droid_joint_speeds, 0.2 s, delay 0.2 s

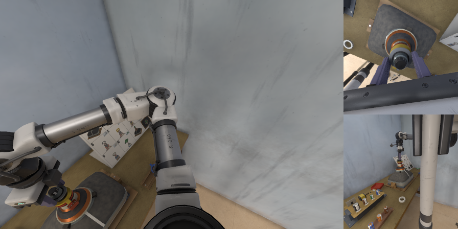R joints -16 102 -80 124 -78 87 26, 302 403 286, -3 10 -99, 91 42 1, 47. Torso joints 667. Base. Head 13 41. Camera 252 19 727, 73 17 -66, 23 -97 0

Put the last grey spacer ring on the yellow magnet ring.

[-0.01, 0.00, 0.00, -0.01, 0.00, 0.00, 0.00, 0.65, 0.000, 0.000, 0.000, 0.00, 0.00, 0.00]
